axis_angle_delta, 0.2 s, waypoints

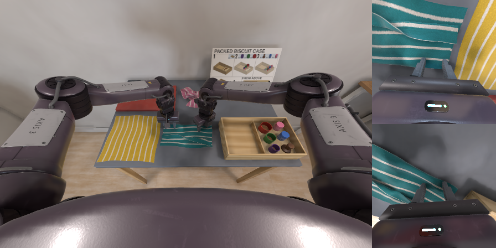R 513 -96 15, 0 0 -100, 53 -85 0, 42. L 522 94 16, 0 0 -100, -1 100 0, 42. Base. Head 0 56. Camera 128 0 633, 55 0 -83, 0 -100 0

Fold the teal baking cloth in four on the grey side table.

right position: -0.1 0.0 -0.2
left position: 0.0 0.1 -0.2
base: 0.0 0.0 0.0
